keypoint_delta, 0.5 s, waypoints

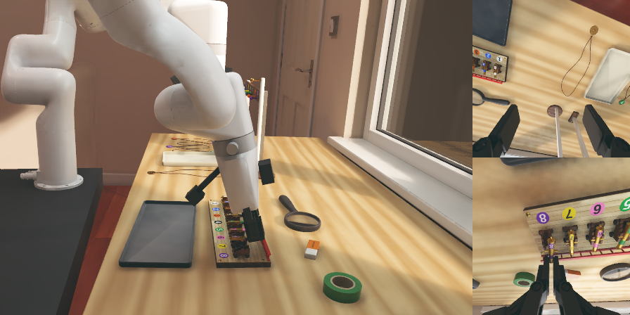R 50 323 682, 28 96 -2, 6 1 100, 5. L -64 181 1099, 0 100 0, -42 0 91, 89. Camera 392, 1 27 96, 100 -5 0

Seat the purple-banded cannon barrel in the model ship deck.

R506505492503500518496500507 L500500500
